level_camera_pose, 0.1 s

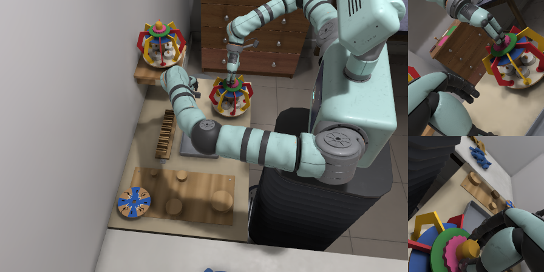R 113 907 937, 1 100 1, -31 1 -95, 20, tips 11 20 104, 17 54 105, 3 51 105. L -51 871 817, 3 100 3, -30 3 -95, 61, tips 13 -3 105, 18 -76 105, 3 -76 105. Base. Camera 1082, 0 81 58, 100 0 0
R528727484501600501469501405020t500500500i500500500m500500500 L487718454503600503470503405061t500500500i500500500m500500500 B500500500

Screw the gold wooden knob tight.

R528727484500600500433501426005t502513497i500491498m500495498
